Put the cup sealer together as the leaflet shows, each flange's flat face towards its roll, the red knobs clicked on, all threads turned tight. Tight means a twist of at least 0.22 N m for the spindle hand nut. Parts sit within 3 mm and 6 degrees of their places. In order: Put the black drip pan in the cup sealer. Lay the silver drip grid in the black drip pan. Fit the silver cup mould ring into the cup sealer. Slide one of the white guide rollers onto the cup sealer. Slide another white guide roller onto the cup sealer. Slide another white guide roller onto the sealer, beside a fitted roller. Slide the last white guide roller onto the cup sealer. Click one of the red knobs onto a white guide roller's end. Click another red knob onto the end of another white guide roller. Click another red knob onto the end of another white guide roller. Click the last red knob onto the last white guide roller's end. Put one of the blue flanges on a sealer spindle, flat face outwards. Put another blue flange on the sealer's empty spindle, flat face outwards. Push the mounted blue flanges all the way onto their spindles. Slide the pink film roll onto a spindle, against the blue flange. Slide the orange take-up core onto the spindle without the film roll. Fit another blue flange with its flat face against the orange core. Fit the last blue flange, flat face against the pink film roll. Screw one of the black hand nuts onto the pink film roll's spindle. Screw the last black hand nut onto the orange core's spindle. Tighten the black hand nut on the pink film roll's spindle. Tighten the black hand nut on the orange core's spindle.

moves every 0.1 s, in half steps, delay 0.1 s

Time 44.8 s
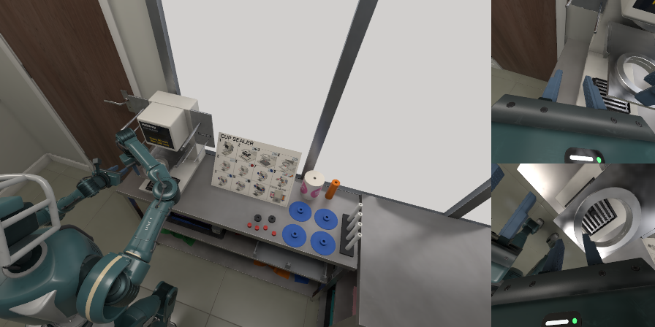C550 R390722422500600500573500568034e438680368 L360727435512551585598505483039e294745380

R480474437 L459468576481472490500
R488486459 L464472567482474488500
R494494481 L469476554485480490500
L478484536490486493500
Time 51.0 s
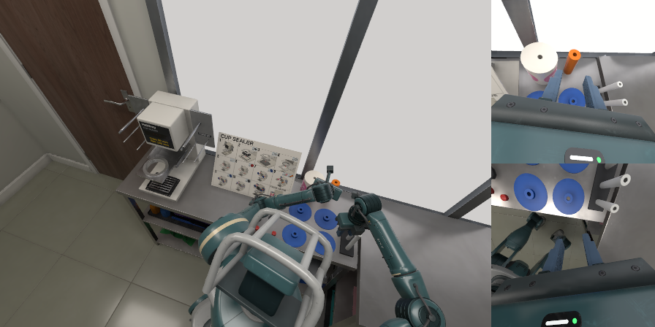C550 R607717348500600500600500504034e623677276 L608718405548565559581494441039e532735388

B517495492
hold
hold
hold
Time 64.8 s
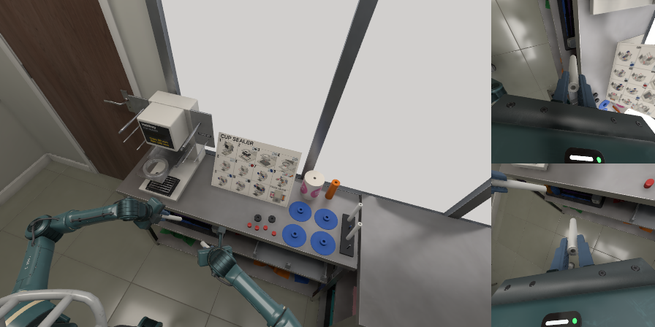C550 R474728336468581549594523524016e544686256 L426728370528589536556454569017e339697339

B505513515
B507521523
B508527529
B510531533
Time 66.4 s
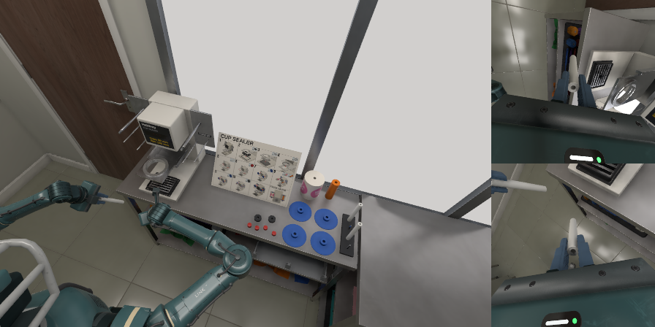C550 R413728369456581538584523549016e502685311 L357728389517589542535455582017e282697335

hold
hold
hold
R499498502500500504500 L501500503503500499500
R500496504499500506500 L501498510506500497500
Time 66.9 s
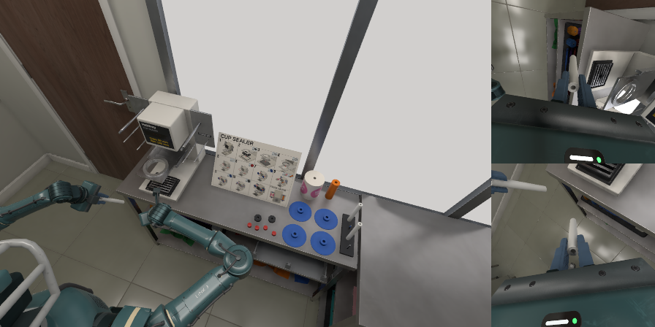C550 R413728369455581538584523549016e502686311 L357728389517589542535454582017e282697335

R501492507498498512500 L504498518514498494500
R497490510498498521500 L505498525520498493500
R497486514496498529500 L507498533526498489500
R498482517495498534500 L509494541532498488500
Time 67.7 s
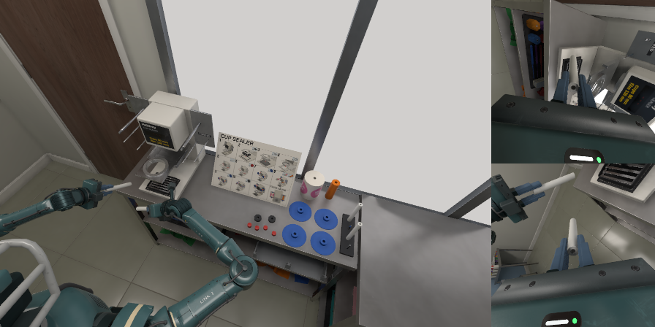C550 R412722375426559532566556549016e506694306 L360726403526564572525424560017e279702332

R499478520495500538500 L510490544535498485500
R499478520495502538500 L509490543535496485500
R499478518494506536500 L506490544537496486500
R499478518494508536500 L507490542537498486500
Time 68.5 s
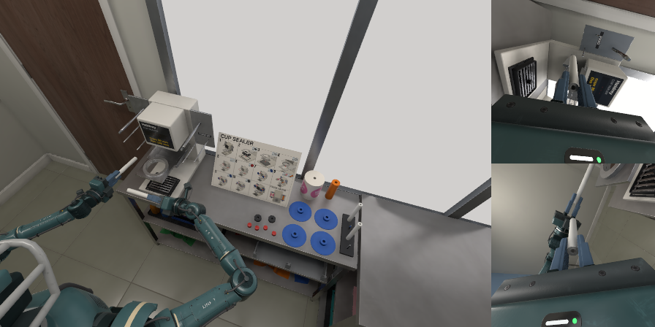C550 R412712383409516539532586539016e505710302 L363722422531514594504401513017e283719329

R500478516494518533500 L503492520520498493500
R502480517494520533500 L500496513514500496500
R504486518493522530500 L501498507
R505492516494524528500 L499500502503500499500
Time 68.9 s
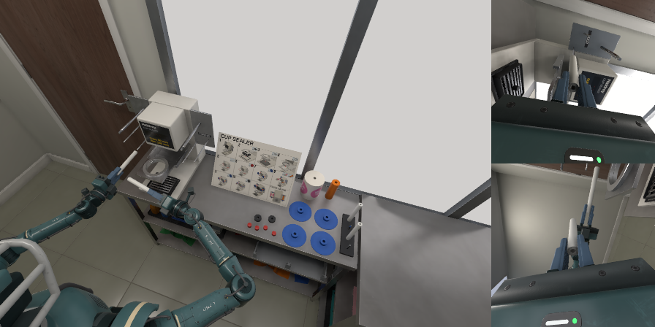C550 R412708387415495553513594530016e503719299 L363721426531501595500400501017e287727328

R507498517493528526500
R508504518493530521500
R507510520492532519500
R506514519491532518500
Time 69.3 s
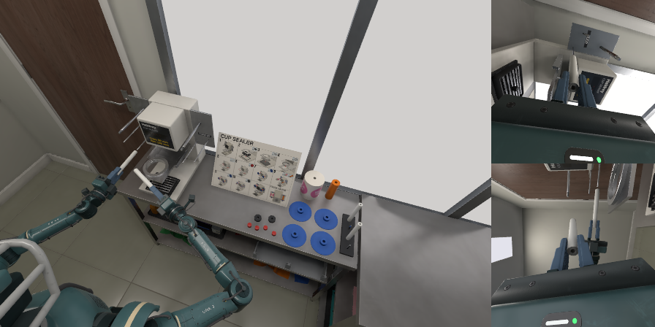C550 R414708391428486568504597524016e502724297 L363721426531500595500400500017e287727327

R508514518491532518500
R511514517492534519500
R509516516491534516500
R510514519492534514500
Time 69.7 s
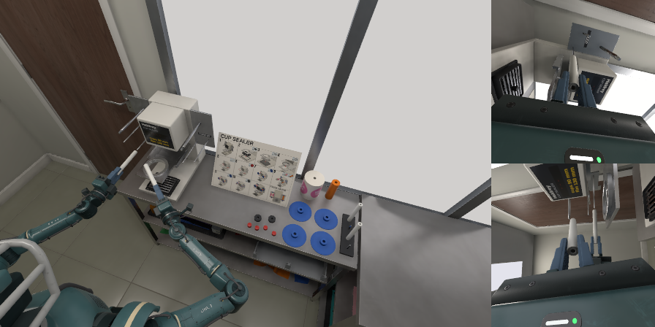C550 R415711394449483584496598518016e498729298 L363721426531500595500400500016e287727327

R510514519492536511500
R511516517492536507500
R511516517491536504500
R513516518490538501500
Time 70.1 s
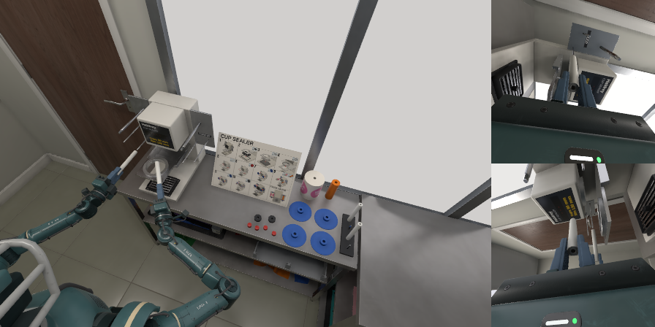C550 R418714398474486595494599513016e491734301 L363721426531500595500400500016e287727327

R513516518489538499500
R511516517490538497500
R512516516490538497500
R512516516491538500500
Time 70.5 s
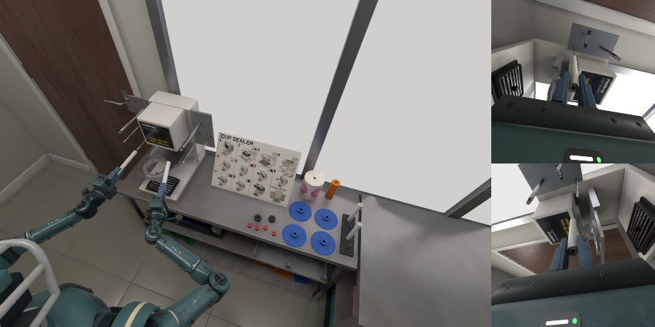C550 R420718402501493600497600507016e481739306 L363721426531500595500400500016e287727327

R513514514491534500500
R511512513492530498500
R509510509494522499500
R504506505497516501500
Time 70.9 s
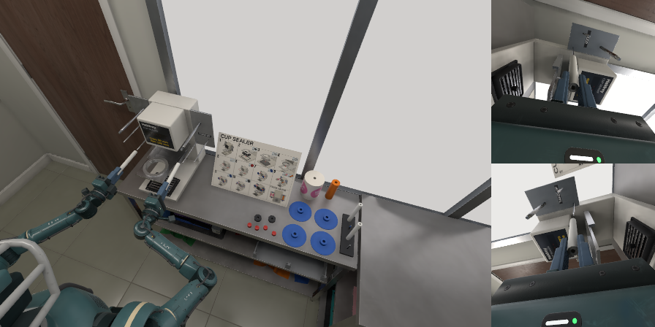C550 R423721405525499597500600501016e470742312 L363721426531500595500400500016e287727327

R504504502498510499500
hold
hold
hold
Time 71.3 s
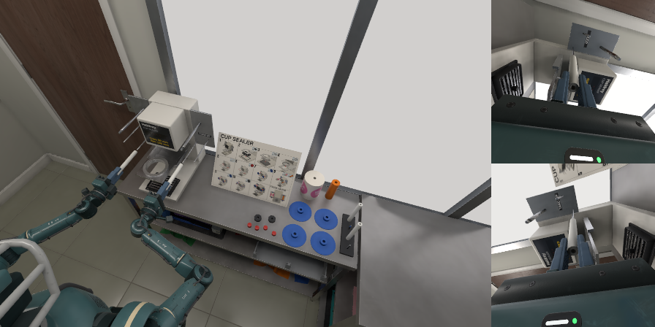C550 R423722406531500595500600500016e466742313 L363721426531500595500400500016e287727327

L502498501
R501500503 L501498503
R502500505 L502498505
R504500509 L504500509
R504498514 L506500514
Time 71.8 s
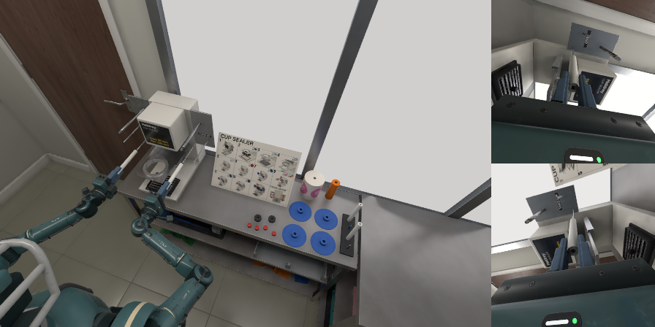C550 R423722407530500595500600500016e466742313 L364721426531500595500400500016e288727328

R507498517 L507500517
R505500516 L506500514
R503500511 L503500511
R502500505 L502498505500498500500
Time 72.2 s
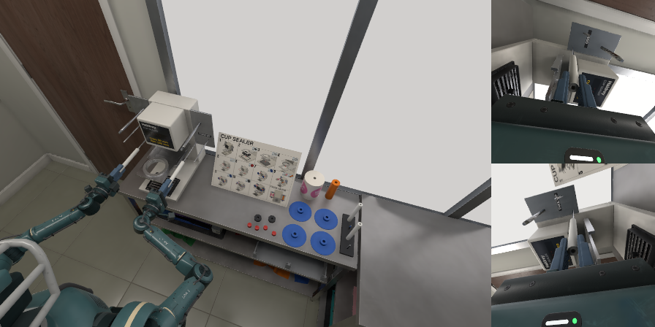C550 R425722410531500595500600500016e465741314 L365721430531500595500400500016e290727330

L499498502
hold
hold
R502500508 L502500508
R506500519 L506500519500500500500
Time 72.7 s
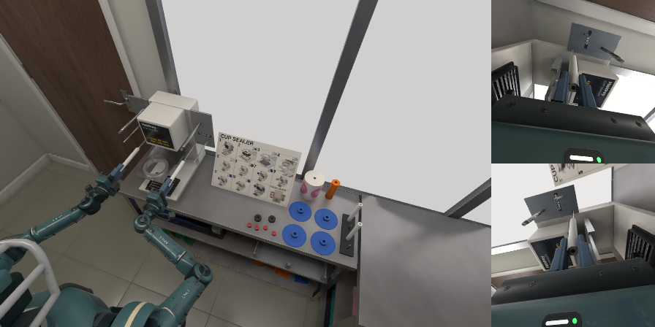C550 R425722410530500595500600500016e465741314 L365721430530500595500400500016e291727330

R511498538 L511500538
R517500552 L517500552
R523500567 L523500567e551484536
R525500575 L525500575e561480539
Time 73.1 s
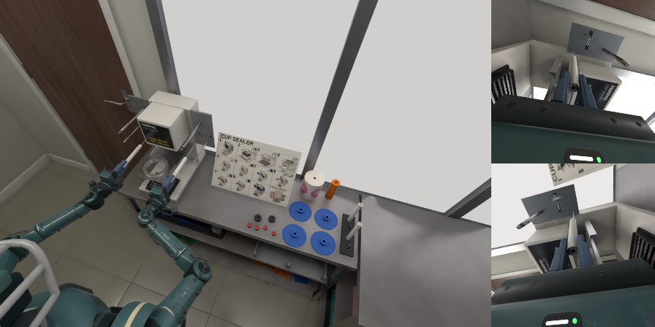C550 R427722418531500595500600500016e464738317 L367721437530500595500400500016e296726334

R525498580 L527498580e573482537
R525500577 L525500580
R524500574 L524498574
R521500570 L522498569
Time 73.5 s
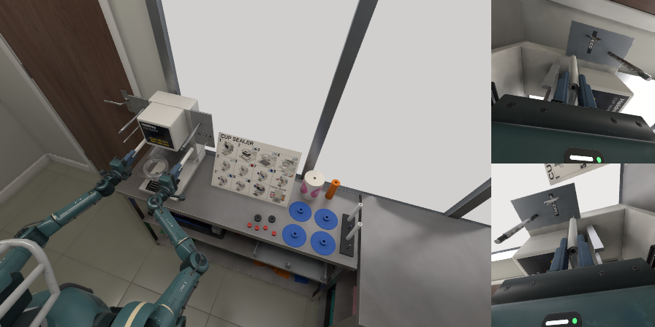C550 R433722434531500595500600500016e461732323 L372721454530500595500400500016e311722342

R516500554 L519500553
R510498537 L512500536
R507498522 L507500520
R502498513500500500500 L505502512
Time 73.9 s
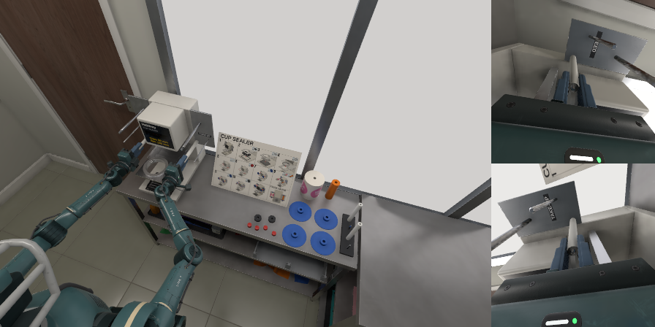C550 R437722447531500595500600500016e455726329 L376721466530500595499400500016e330718346

R501500507
hold
hold
hold
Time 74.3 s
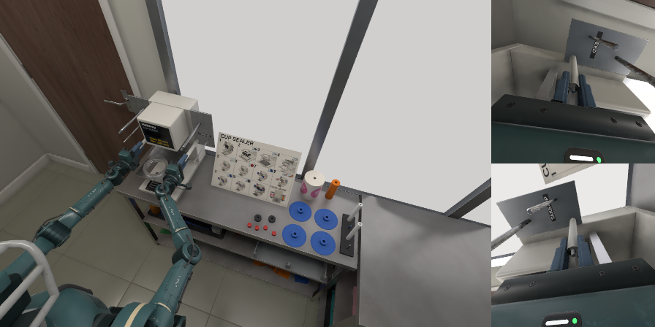C550 R437722447531500595500600500016e455726329 L376721466530500595499400500016e331718345

R501500507500500500522 L503500506498500499522
hold
hold
hold
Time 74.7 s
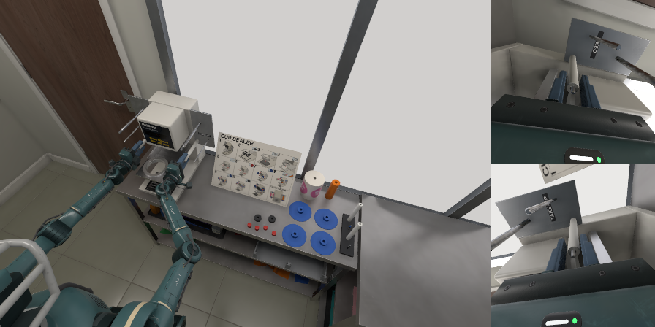C550 R437722448531500595500600500030e455725329 L377721468530500595499400501030e332717346

hold
hold
R498502495 L496498495502500501500
R493500483 L492496485
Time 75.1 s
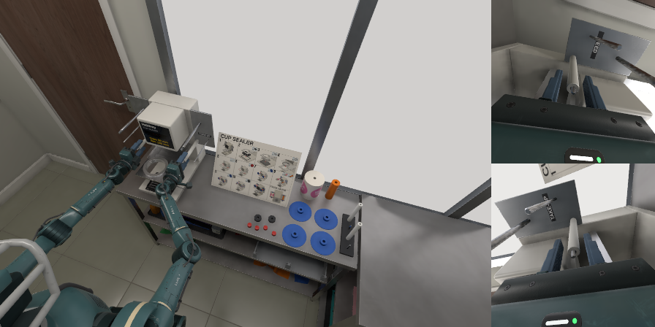C550 R437722448531500595500600500038e454725329 L377721467530500595499400501038e332717346

R488500464 L487500466
R482500440e531528476 L483502443498500499500
R477498429494500503500 L480502432494498499500
R472496430487496507500 L484500437488498498500
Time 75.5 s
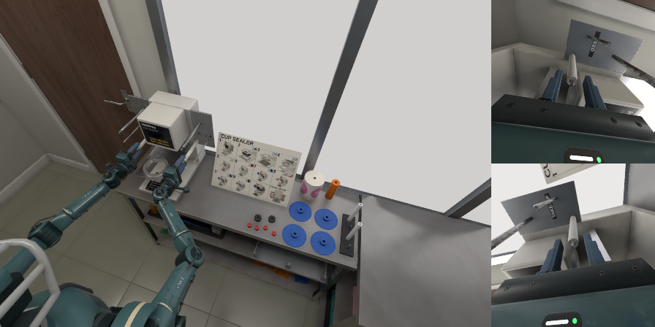C550 R435722440531500595500600500038e458729326 L374721460530500595499400500038e319720344

R469494440483494511500 L492500448478496495500e439470499
R469494447475492516500 L498496462470492493500
R469490452470490518500 L503494470465490493500
R470492454466490516500 L505496473463490494500
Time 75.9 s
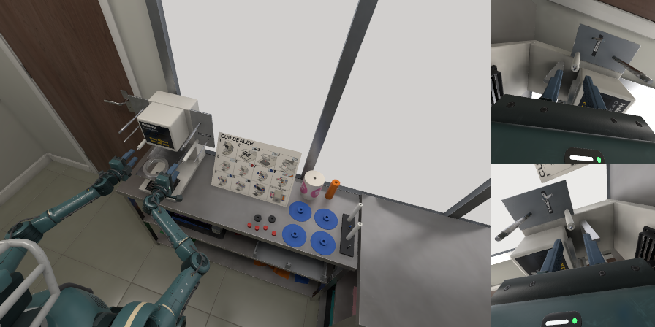C550 R428721427526515595492599487038e463733322 L372721449526513596495401515038e306716343

R469492456465490515500 L504496472464490492500
R467490455466490513500 L504496471462490491500
R468490453465490511500 L504496471462490491500
R468490453463490510500 L507496470464490492500
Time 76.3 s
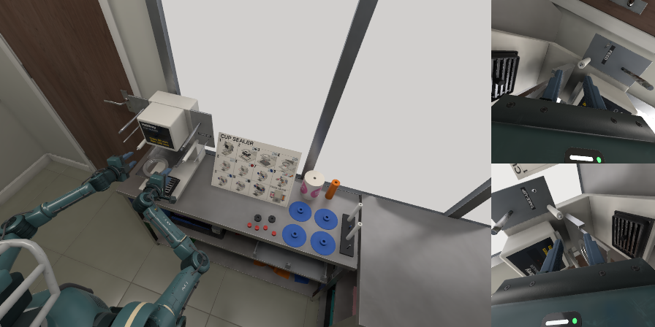C550 R422719417516540590483591462038e462731324 L373720443521537591488409540038e305708345

R469490452462492507500 L505496469463490494500
R471490453463492505500 L505496469464490492500
R471490453461490504500 L505494469462490491500
R473492454462490502500 L505496469464490492500
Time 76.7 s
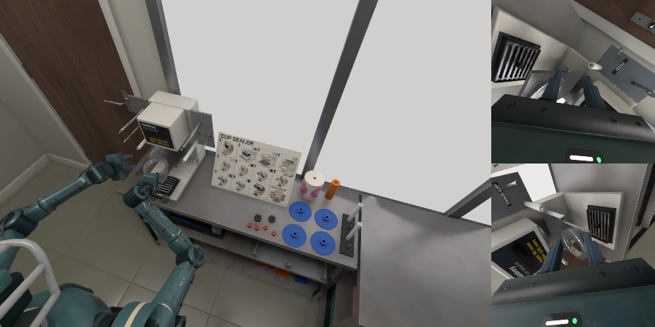C550 R415717407508564577482576438038e457727328 L374719436518559579479424562038e308703347

R473490454462492500500 L504494468464490492500
R474490452462492500500e473462522 L505494466464490492500
R469488452462492500500e503438524 L505494466463490494500
R472490451462492500500e531412526 L506492467463490494500
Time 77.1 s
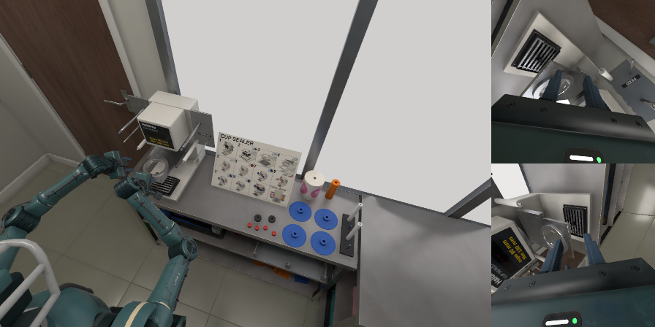C550 R409715397503583556486556418038e451720332 L375718429517577561470445578038e312698349

R478490452462494500500e533402522 L506492467464490492500
R476488451462494500500e524408515 L506492467464490492500
R476488451462494500500e510418510 L506494467464490492500
R475488450462492500500e498428508 L507492465464490492500
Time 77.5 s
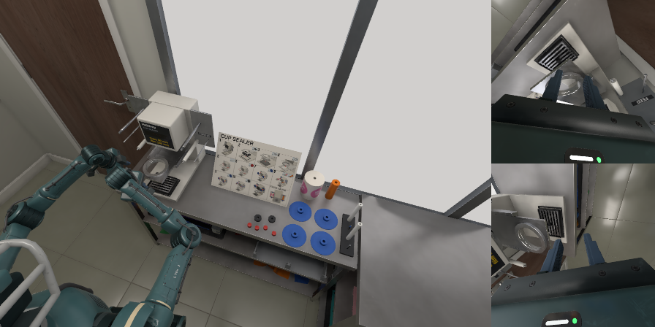C550 R404712386501595531491531405038e456701337 L377716422518590540461470587038e318694350

R478488456465494502500e493444505 L506492467467490494500
R481488463472496501500 L504492475473492495500
R487490473479496500500 L503492481480494496500
R491494484486496501500 L503496486486496497500
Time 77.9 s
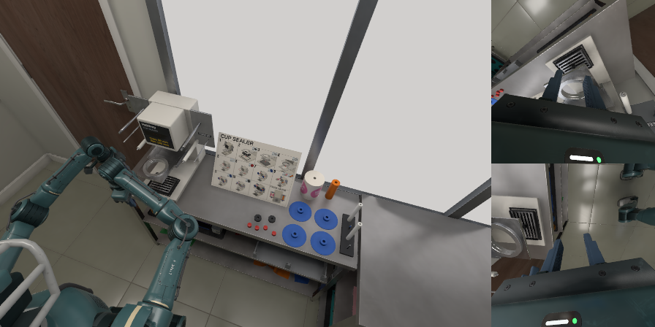C550 R399710377500600507495507400038e455688338 L378714415522596518454493589038e323690351

R496498491493498501500 L502498492492498498500
R497500496
hold
hold
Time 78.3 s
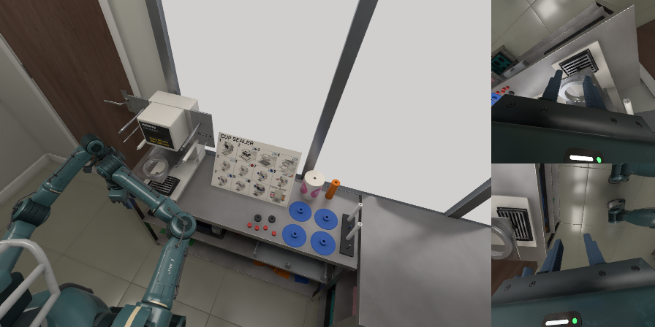C550 R398709374499600500496500400038e455686338 L379714413523597512453501588038e325689351

hold
hold
B499498499
B498494495
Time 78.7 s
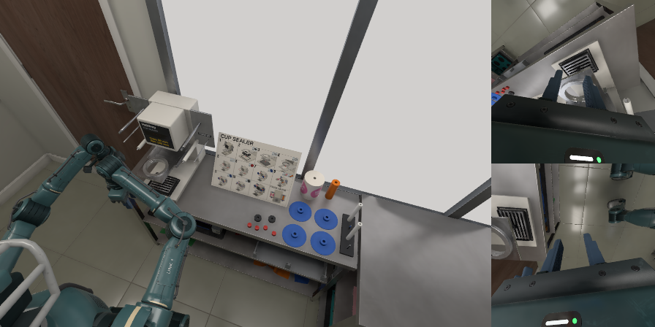C550 R398709374499600500496500400038e454686338 L379714413523597512453500588038e325689351

B496488489
B493481482
B491475477
B489470473
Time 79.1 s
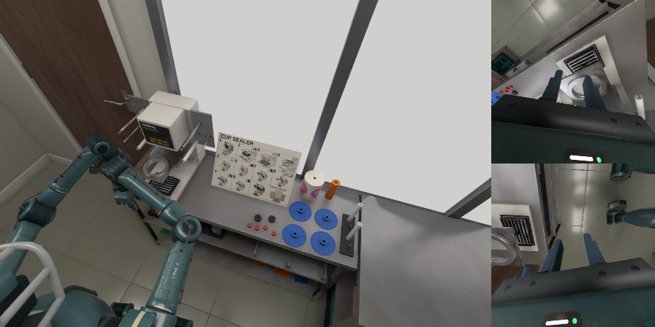C550 R405709372500600500493500400038e461686334 L387714412523597511455501589038e332689351

B488468471
B487466469
B487465468
B488466469
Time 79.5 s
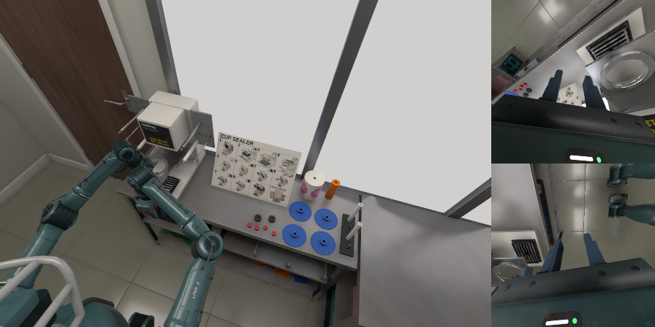C550 R431709362500600500484500401038e486686316 L417714403524597509464500593038e359689347

B488468471
B489471473
B491476477
B493480482
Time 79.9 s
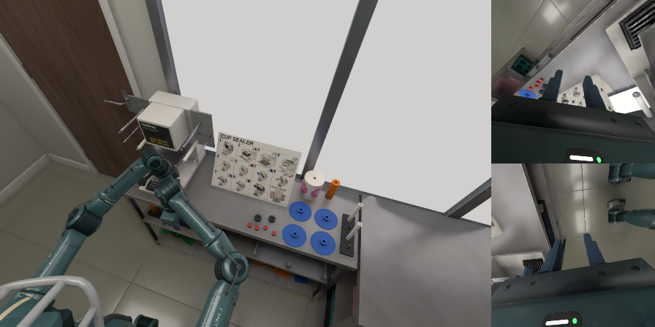C550 R451709352499600500476500403038e499686305 L440714394525597507471500596038e375689344

B495486488
B498493494
B502497496
R499500502498500499500 B508496494
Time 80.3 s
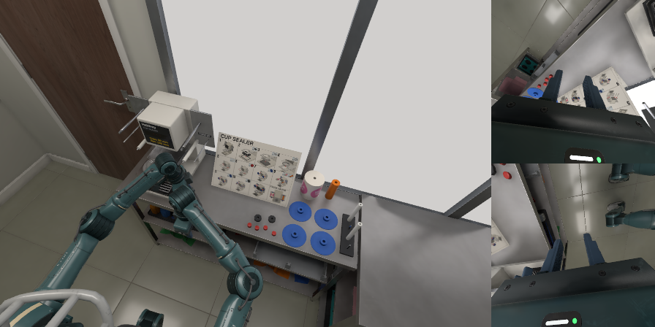C550 R461709346499600501473500404038e507686297 L452714389525597506475500597038e384689341

B515491488
B523486482
B530481476
B536476470
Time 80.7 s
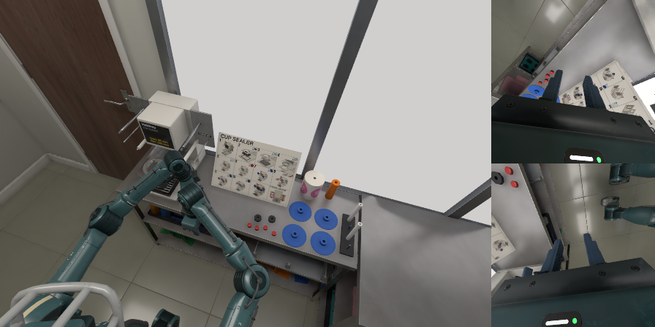C550 R469708349500600500469500405038e514686299 L461714392526597505478500598038e393689347

B542472465
B547468461
R502502501 B551466458
B554464456
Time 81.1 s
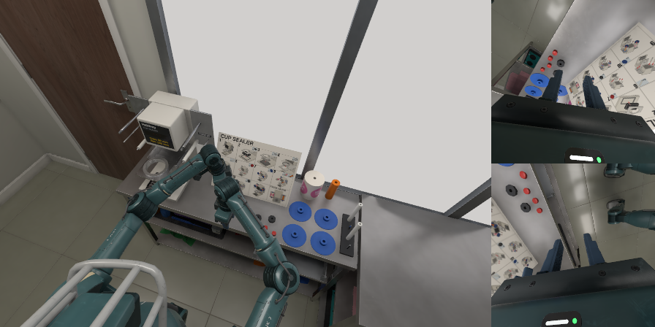C550 R497709356500600500460500408038e537686301 L494714399526597503488500599038e421689361

B557462453
B558461452
B559460450
B558460451
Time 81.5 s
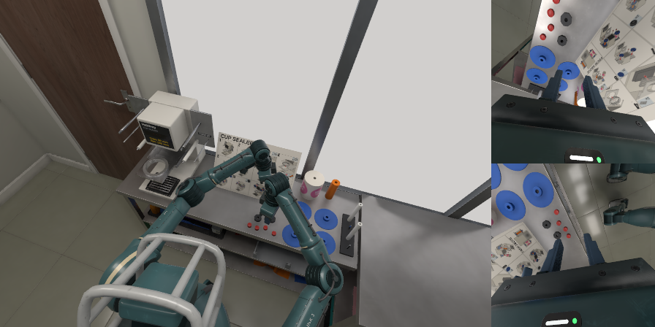C550 R542709360500600500446500416038e577686300 L546714404526597499504500600038e473689378

B558461451
B556463454
B553465457
B549467460
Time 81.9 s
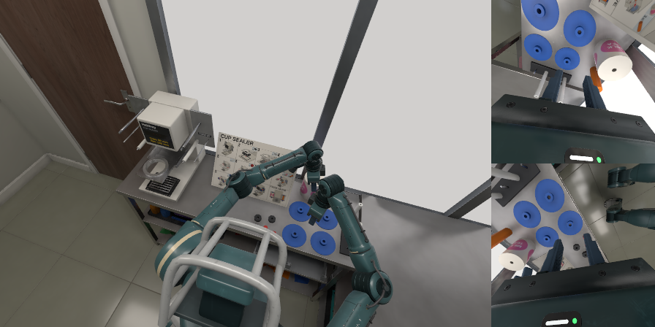C550 R578709359499600500436500423038e601686295 L587714401525597495516501599038e506689385

B544471463
B538475468
B532479473
B526484479
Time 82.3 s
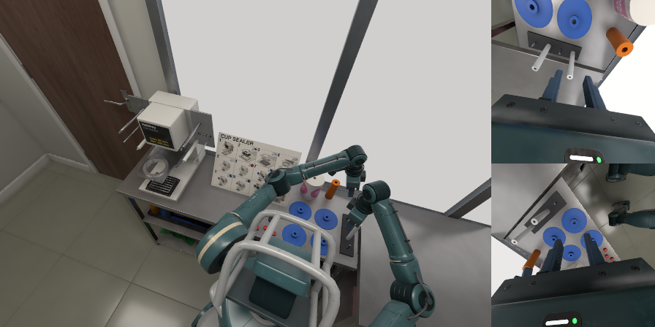C550 R610709354499600500428500431038e626686288 L623714395525597493527500596038e541689387

B518489485
B511493491
hold
hold
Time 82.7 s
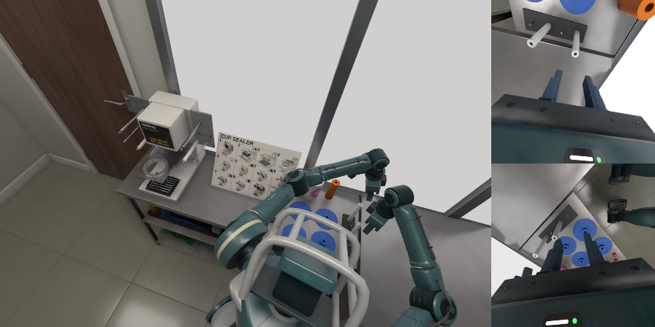C550 R624709350499600500425500434038e636686284 L639714391524597491532500595038e557689387

hold
hold
hold
hold
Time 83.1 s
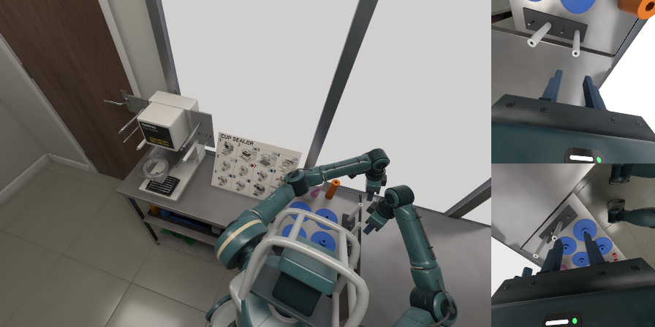C550 R623709350500600500425500434038e636686284 L639714391524597491532500595038e557689387

hold
hold
hold
hold
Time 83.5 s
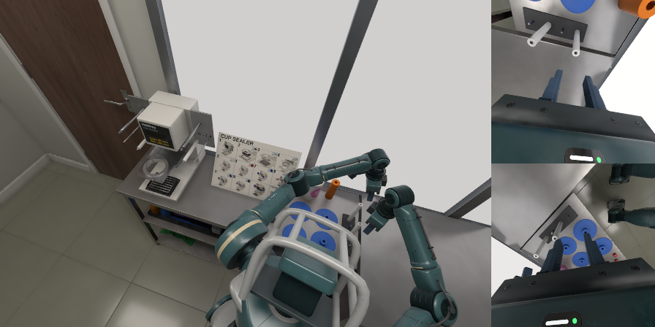C550 R623709350500600500425500434038e636686284 L639714391524597491532500595038e557689387

hold
hold
hold
hold
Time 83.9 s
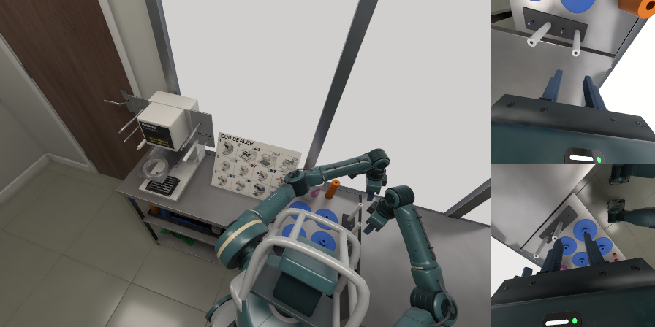C550 R623709350500600500425500434038e636686284 L639714391524597491532500595038e557689387

hold
hold
hold
hold
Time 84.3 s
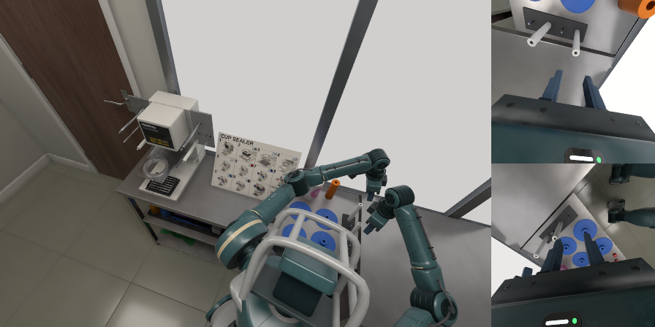C550 R623709350500600500425500434038e636686284 L639714391524597491532500595038e557689387

hold
hold
hold
hold
